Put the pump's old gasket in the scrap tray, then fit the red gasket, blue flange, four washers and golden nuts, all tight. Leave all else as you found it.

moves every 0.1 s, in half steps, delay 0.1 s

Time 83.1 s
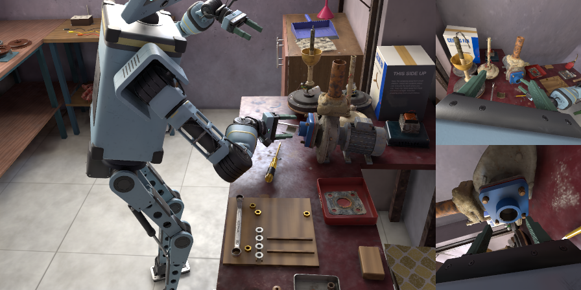C533 R559723619594521529480598494062e500699527 L530650677578539452448500415090e437669745

R472498467508506533500
R480500464509506536500
R482502463509506538500
R482504463509508538500
R482502463509508538500
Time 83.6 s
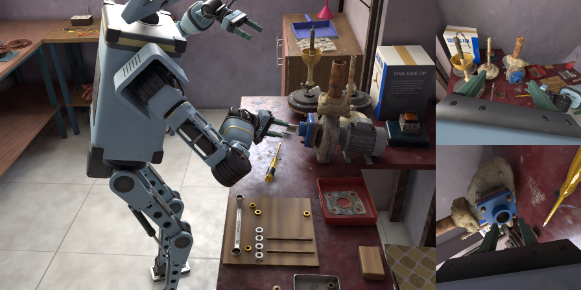C533 R552723610584548526449586503042e499696518 L530650677578539452448500415090e437669745

R482504463509506538500
R485504462509506536500
R482504463509506536500e503470465
R482504465509506538500
R482504465509506538500
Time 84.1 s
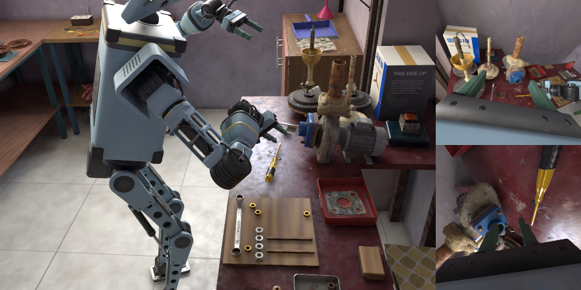C533 R547724599564572527424563514042e499689508 L530650677578539452448500415090e437669745

R480506464509508538500
R480506464509508538500
R480506464509506538500
R481506462509506538500
R480514464509506536500
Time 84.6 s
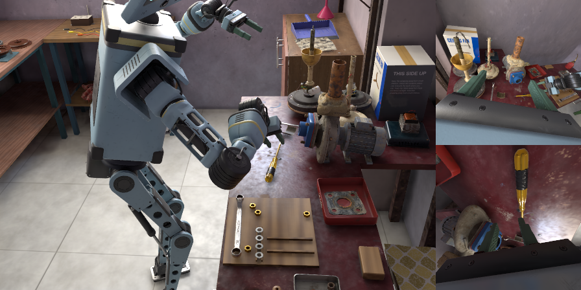C533 R541726590538588530408531523042e497682499 L530650677578539452448500415090e437669745

R480524468508506533500
R485544479507504526500
R492560488504502517500
R497560497501502509500
R500550500
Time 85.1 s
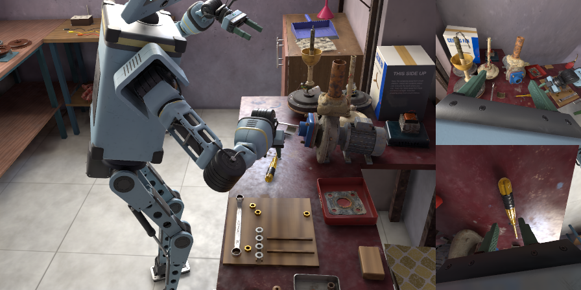C533 R538736583517593534404507528042e494683496 L530650677578539452448500415090e437669745

R499528502
R500510500
hold
R500500500
R500502500
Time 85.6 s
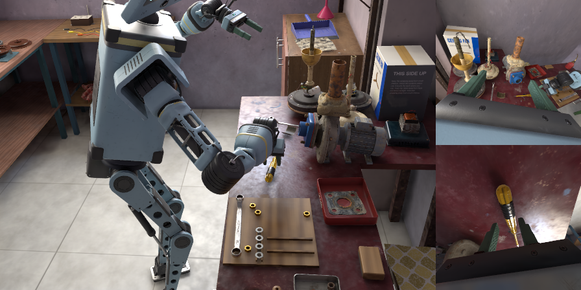C533 R538741584517593534404507529042e493684497 L530650677578539452448500415090e437669745

R497514501
R497528501
R496530500
R497526501
R498522499
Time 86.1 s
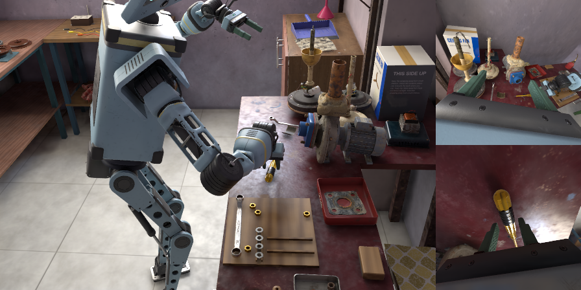C533 R537747584517593534404507529042e492687498 L530650677578539452448500415090e437669745

R501518498
R500510500
hold
hold
R500500500502500501476
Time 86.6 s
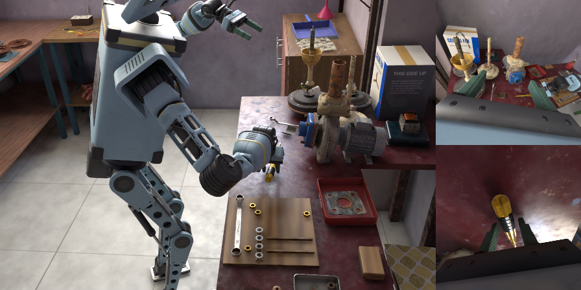C533 R537750584517593534404507529042e492688498 L530650677578539452448500415090e437669745

hold
hold
hold
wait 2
R509488495
R522478489
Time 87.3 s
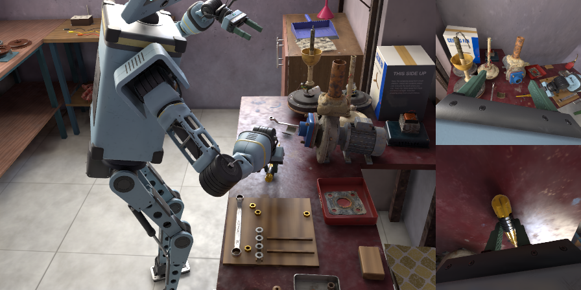C533 R538749583516592534404506529025e492687498 L530650677578539452448500415090e437669745

R535480482
R540492479
R533502483
R522508489
R511514494
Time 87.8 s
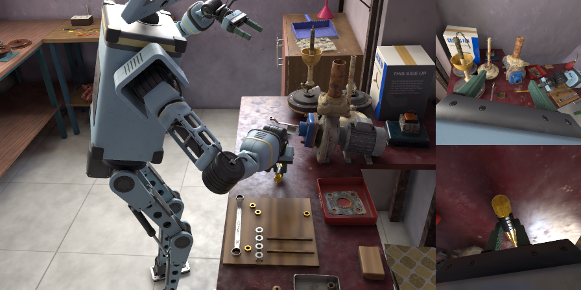C533 R546748579516593534404506529025e494685497 L530650677578539452448500415090e437669745

R508516497501500498517
R503512499
hold
hold
hold
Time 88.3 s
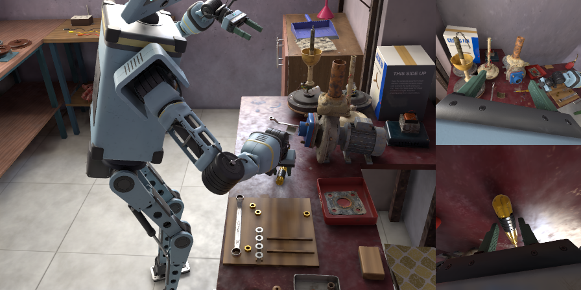C533 R547750579517592535404507529042e493686498 L530650677578539452448500415090e437669745

hold
hold
R500476500
R500452500
R501438498
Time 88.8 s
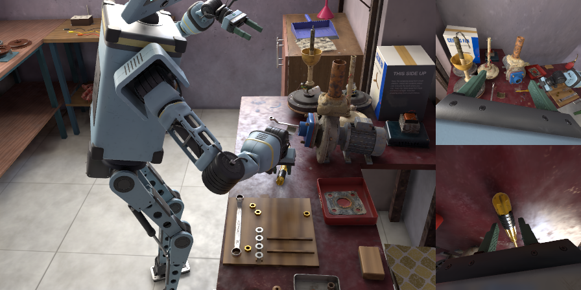C533 R547743578517592535404507529042e494684497 L530650677578539452448500415090e437669745

R496436494499502502486
R492440476497506503500
R484452453493510506500e493456463
R476468426492516510500
R468480408489522511500
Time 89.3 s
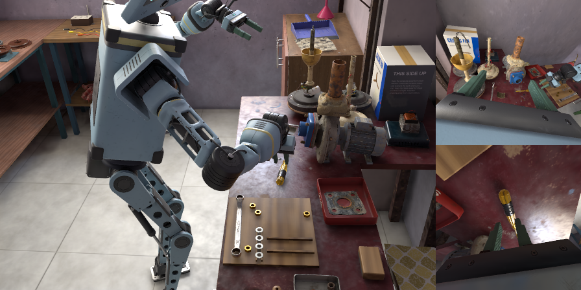C533 R544731569516594529407505536028e492674488 L530650677578539452448500415090e437669745

R463490399489522511500
R463492397489522511500
R463494397489522511500
R463494397489522511500
R461498396487524512500
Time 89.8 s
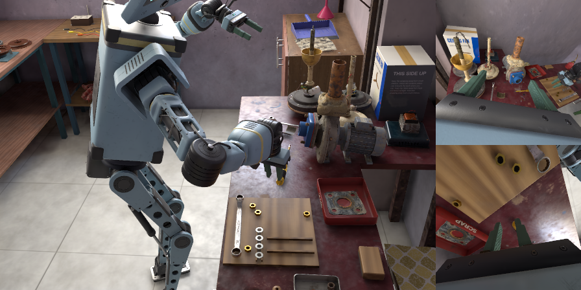C533 R534729541512598517416501555028e480656474 L530650677578539452448500415090e437669745

R461500396487524512500
R463502399489522513500
R463504399489522511500
R464510402489522511500
R467516409489520511500
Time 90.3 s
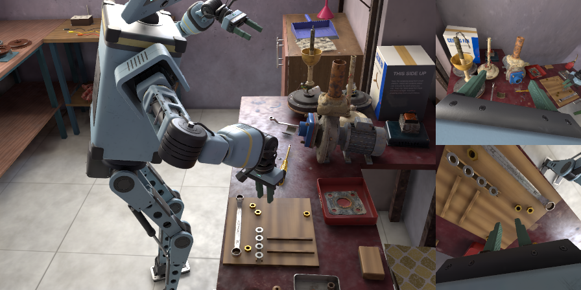C533 R523730513503600504430499572028e470637469 L530650677578539452448500415090e437669745

R476534437493514508500
R485552466497508503500
R496556488497502501500
R499546497
R500526500
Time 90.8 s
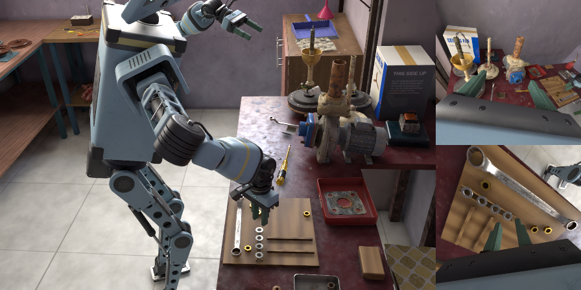C533 R520741504500600500435500576028e470639469 L530650677578539452448500415090e437669745

hold
R500500500
hold
hold
R498504499
R499508497
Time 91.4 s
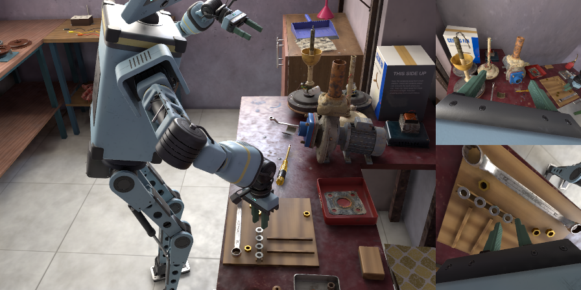C533 R520743504500600500435500576028e471640469 L530650677578539452448500415090e437669745

R497512497
R497512497
R496510499
R498510499
R500512500
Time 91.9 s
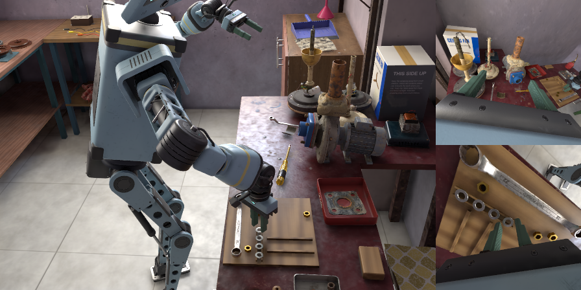C533 R519746504500600500435500576028e471642469 L530650677578539452448500415090e437669745

R500512500
R500510500
R500510500
hold
R500500500
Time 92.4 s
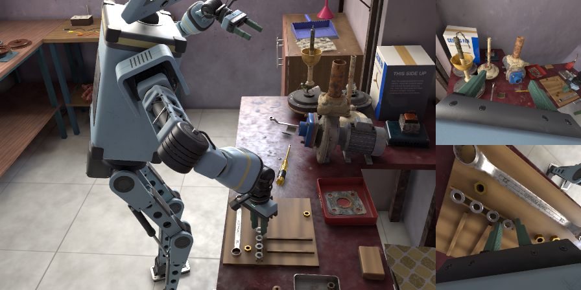C533 R519748504500600500435500576028e471644469 L530650677578539452448500415090e437669745

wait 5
R500500500500500500496
hold
R500500500500502500496
hold
R501500498500500500496
